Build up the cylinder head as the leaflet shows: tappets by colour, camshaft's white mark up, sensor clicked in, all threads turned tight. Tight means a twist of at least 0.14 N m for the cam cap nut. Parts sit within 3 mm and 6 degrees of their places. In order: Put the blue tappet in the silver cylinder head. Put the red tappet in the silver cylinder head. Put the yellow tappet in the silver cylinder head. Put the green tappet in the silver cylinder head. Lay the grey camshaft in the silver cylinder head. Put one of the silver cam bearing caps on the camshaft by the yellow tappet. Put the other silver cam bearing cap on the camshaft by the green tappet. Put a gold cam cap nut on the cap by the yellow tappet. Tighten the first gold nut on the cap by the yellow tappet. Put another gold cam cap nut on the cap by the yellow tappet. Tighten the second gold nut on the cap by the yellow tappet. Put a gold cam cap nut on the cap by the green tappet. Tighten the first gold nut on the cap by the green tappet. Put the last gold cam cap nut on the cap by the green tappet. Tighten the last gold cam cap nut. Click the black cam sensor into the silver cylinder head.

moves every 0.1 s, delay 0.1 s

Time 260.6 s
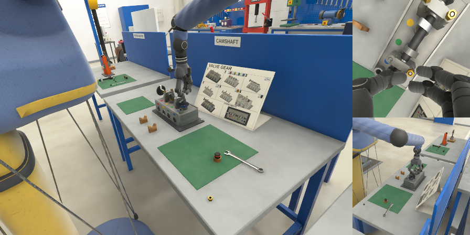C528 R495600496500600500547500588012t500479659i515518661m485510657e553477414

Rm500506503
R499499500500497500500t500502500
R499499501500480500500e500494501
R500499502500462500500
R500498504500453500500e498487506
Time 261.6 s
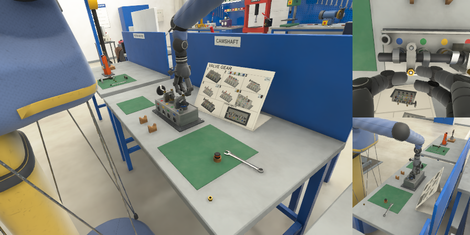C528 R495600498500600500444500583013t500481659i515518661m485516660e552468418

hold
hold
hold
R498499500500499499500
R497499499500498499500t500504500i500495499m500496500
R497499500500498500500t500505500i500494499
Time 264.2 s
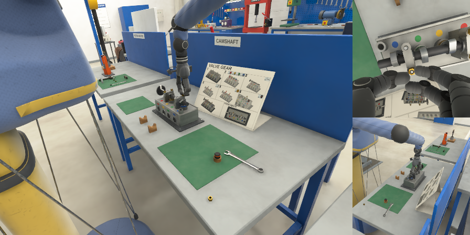C528 R496600497500600500477500597000t500486659i515515661m485499654e553471416

R495499500500513500500
R495499500500512500500
R494499500500512500500
R494499501500508500500t500521485i500479489m500494497
hold
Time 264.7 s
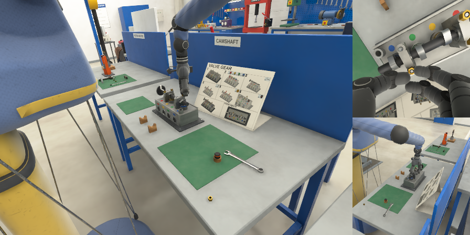C528 R496600496500600500499500600000t500487659i515514660m485499654e553472416

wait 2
Rt500521485m500493496
Rt500515490i500484492m500499499
Rt500503496i500495496m500509503
Rt500495500i500502499m500517505
R493499501t500494500i500503499m500516505
Rt500494500i500504500
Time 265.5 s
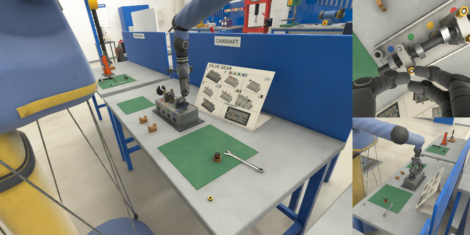C528 R496600497500600500502500600001t500486658i515514660m485507657e553473416

Rt500497500
Rt500499500i500501500
R500499500500497500500
R500499501500481500500t500501500
R499499503500464500500e498490505
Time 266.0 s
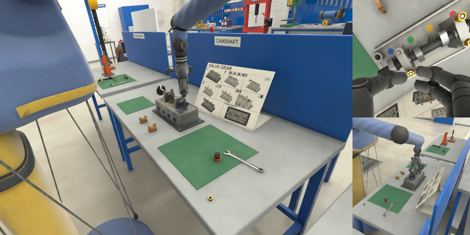C528 R495600497500600500500500600013t500481659i515517660m485517660e553473416

R498499503500455499500
R498498503500457499500
R498499502500473500500e499492504
R499499500500490500500
hold
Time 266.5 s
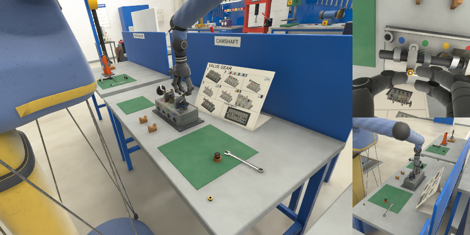C528 R495600498500600500440500580012t500482658i515517660m485517660e551467419

hold
R498499500500499500500
R497499500t500504500i500496500m500496500
R497498500500499500500t500505500m500495500
Ri500495500m500495500
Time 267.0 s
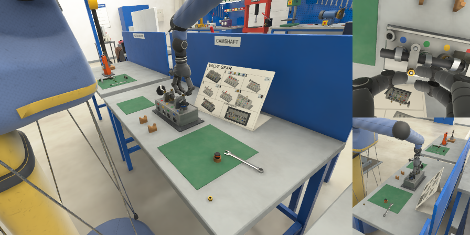C528 R495600498500600500438500578009t500484659i515515660m485515660e551466419

Rt500499499i500495500m500495500
Rt500499499i500495500m500495500
Rt500501499i500500499m500500499
Rt500510495i500495496m500496496
Rt500517490i500489493m500490493
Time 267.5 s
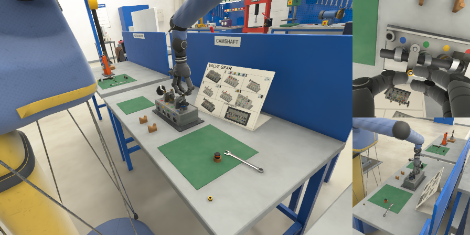C528 R494600498500600500437500578005t500483659i515512660m485509660e551466419

R498499500500501500500t500520487i500485491m500488492
R498499501500505500500t500520486i500483490m500490495
R498499501500510500500i500482489m500495498
R498500501500513500500t500521485i500480488m500495498
R498500500500513500500m500495498
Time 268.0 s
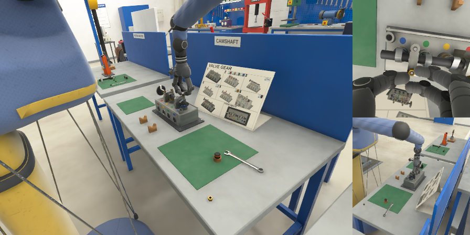C528 R495600497500600500443500582000t500486659i515514660m485499654e552467419

R497500500500513500500i500479488
R497500500500513500500
R498500501500509499500
Rt500522485i500478488m500494497
hold
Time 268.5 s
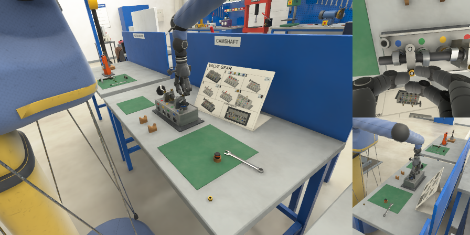C528 R495600497500600500461500592000t500486659i515514661m485499654e552469418

hold
R498500502t500517489i500483491m500496497
Rt500506496i500494497m500499499
Rt500499500i500501500m500501500
Rt500498500i500502500m500502500
Rt500497500i500504500m500503500
Rt500496499i500505500m500505500
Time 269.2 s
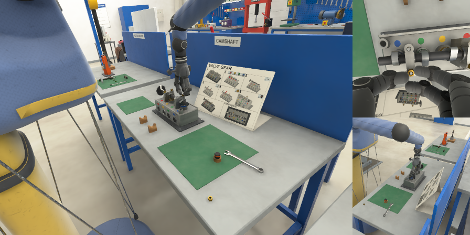C528 R495600497500600500461500592001t500483660i515515661m485500655e552470418

Rt500496499i500503500m500512503
Rt500498499i500500499m500512504
Rt500501500i500498499m500510504
Rt500502500
R499498500t500498500i500502500m500507502
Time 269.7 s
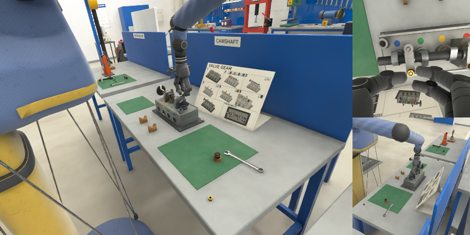C528 R495600497500600500461500592011t500481659i515517660m485514659e552470418

R499492500i500503500
R498484499t500498500
R499479493500497500500e504484492
R500477484500493500500
R501481466500487500500
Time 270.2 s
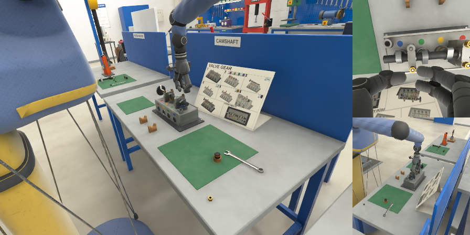C528 R495592494500600500457500590017t500479659i515519660m485519660e553463415

R501487449499482500500
R503495436499476500500e518491450
R503502430499471501500e517495445
R503508427499467501500e516501440
R503512429499464500500e514504439
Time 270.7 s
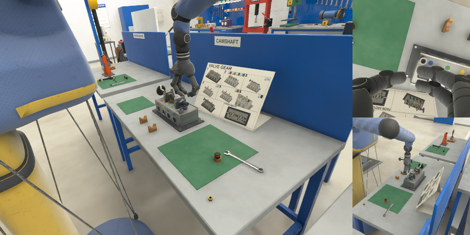C528 R497590465500600501425500566017t500479659i515520660m485519660e561459395

R503515430499462500500e511507438
R503516430499460500500e508508437
R503515432499461500500e505509435
R504514435499462500500e502509433
R503513437499463500500
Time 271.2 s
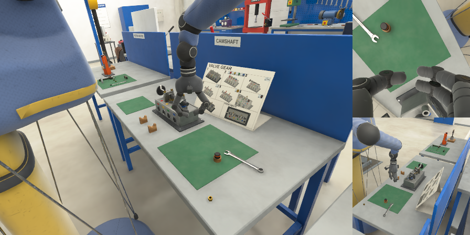C528 R501599428500600501400500502017t500479659i515520660m485519660e567462362

R503512437499463499500
R502512439500465500500
R503511440500466500500e485507419
R503511441499468500500
R502511444499471499500
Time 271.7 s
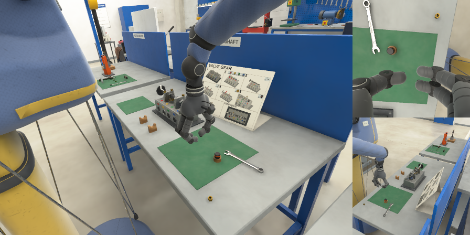C528 R504606395500600501419500441017t500479659i515520660m485519660e563468324

R502513445499472500500
R503514445500474500500
R502517445500476500500
R502520447500479499500
R502524459500483499500
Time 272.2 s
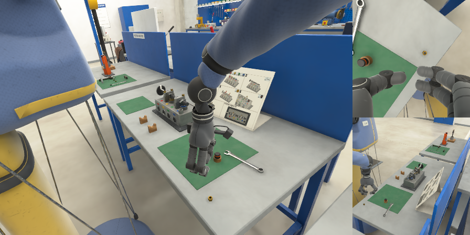C528 R506614366499600500456500410017t500479659i515520660m485519660e547472283

R501526471500488499500
R500521486500493500500
R500514497500497500500
R499506501
hold
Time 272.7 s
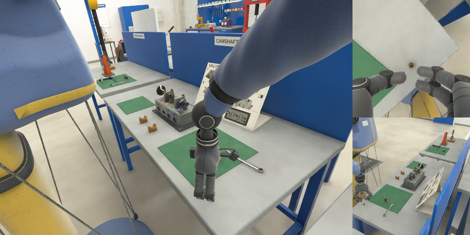C528 R507625355500600500470500405017t500479659i515520660m485519660e539475271

hold
hold
R498504500500498500500e496506497
R499512500500497500500e497510498
R498520499500497500500e500512503
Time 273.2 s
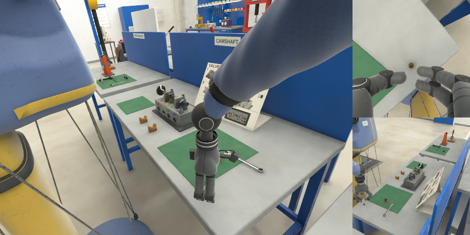C528 R507627355500600500472500404017t500479659i515520660m485519660e538476271

R498523500500498499500e502513504
R499519500e501511503
R498512499500499500500e499507500
R499505500e498503498
hold
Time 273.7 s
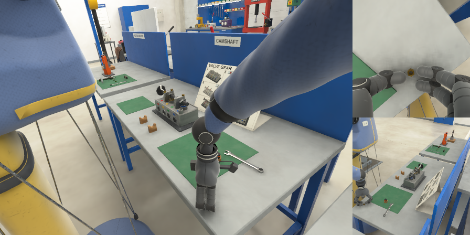C528 R507637355500600500474500403017t500479659i515520660m485519660e540482274

hold
Rt500506500i500496500m500496500
Ri500495500m500495500
Rt500506500i500495500m500495500
Rt500504500i500495500m500495500
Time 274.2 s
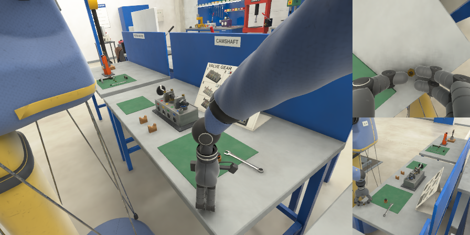C528 R507637355500600500475500403007t500485659i515515660m485515660e540483274

Rt500503500i500495500m500495500
Rt500498500i500500499m500495500
Ri500500499m500495500
Rt500502498i500498498m500500499
Rt500504498i500496499m500500499
